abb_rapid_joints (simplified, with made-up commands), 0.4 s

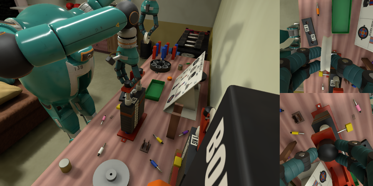R joints 95 54 -62 97 101 -97 -95, 463 -123 313, -2 9 -100, -94 35 5, 23, tips 0 -20 145, 12 20 147, -12 20 147. L joints 139 71 -110 102 -52 87 48, 414 214 412, -3 0 -100, 100 -1 -3, 9, tips 0 12 145, 12 -13 146, -12 -13 146. Torso joints 480. Base. Camera 675 -569 623, -28 75 -60, 93 37 4
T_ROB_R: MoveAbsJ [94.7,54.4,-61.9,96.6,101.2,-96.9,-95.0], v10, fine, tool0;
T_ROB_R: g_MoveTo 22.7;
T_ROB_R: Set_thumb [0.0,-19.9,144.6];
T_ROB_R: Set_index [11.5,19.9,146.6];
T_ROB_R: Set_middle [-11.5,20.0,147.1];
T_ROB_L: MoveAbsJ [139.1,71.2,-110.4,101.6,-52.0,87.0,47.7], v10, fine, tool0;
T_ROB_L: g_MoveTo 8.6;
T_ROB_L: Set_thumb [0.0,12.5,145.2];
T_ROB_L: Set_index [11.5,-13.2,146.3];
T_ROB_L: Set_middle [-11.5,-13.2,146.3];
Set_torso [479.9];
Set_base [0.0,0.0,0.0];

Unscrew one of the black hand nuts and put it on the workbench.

T_ROB_R: MoveAbsJ [93.7,52.8,-60.0,96.4,99.6,-99.2,-148.3], v20, fine, tool0;
T_ROB_R: g_MoveTo 7.7;
T_ROB_R: Set_thumb [0.0,-6.2,140.3];
T_ROB_R: Set_index [11.5,7.8,142.7];
T_ROB_R: Set_middle [-11.5,6.7,142.7];
T_ROB_L: MoveAbsJ [139.0,71.2,-110.4,101.6,-52.0,87.0,47.7], v10, fine, tool0;
T_ROB_L: g_MoveTo 0.0;
T_ROB_L: Set_thumb [0.0,-2.0,138.1];
T_ROB_L: Set_index [11.5,-0.5,141.3];
T_ROB_L: Set_middle [-11.5,-0.5,141.3];
Set_base [-0.2,0.0,0.0];
